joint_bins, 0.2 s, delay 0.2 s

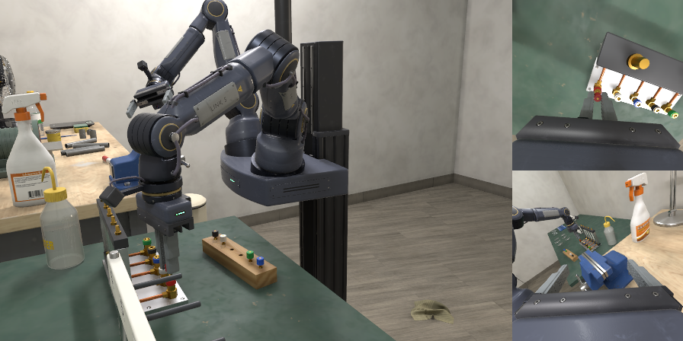R joints -10 9 -12 127 76 50 65, 402 -44 276, 33 88 -34, 86 -42 -27, 110. L joints 55 45 25 57 -35 70 170, 452 613 75, -1 -1 -100, 35 -94 0, 13. Torso joints 500. Camera 524 1306 411, -31 -92 -25, -94 33 -4

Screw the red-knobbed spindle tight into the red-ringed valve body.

128 128 128 128 128 128 128 255 131 130 135 127 123 131 69 20 128
